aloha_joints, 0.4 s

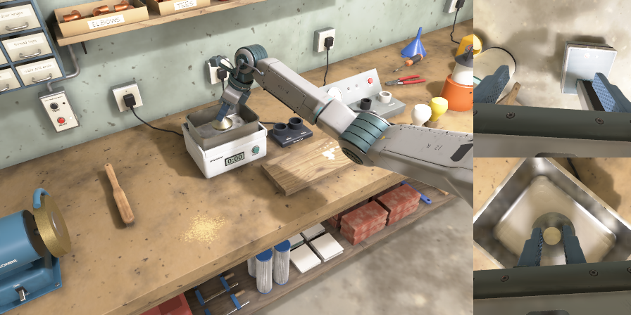R joints 45 48 55 -134 82 -25, 688 -709 157, 48 0 -88, 0 -100 0, 26. L joints -16 144 122 132 -49 24, 451 377 308, 0 0 -100, 0 -100 0, 110. Torso joints 808. Camera 359 88 703, 26 -72 -64, -95 -29 -6
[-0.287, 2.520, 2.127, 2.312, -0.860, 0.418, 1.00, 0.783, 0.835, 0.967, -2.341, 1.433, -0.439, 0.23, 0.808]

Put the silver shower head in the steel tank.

[-0.287, 2.519, 2.127, 2.312, -0.860, 0.418, 1.00, 0.750, 0.821, 0.949, -2.342, 1.385, -0.448, 0.40, 0.808]
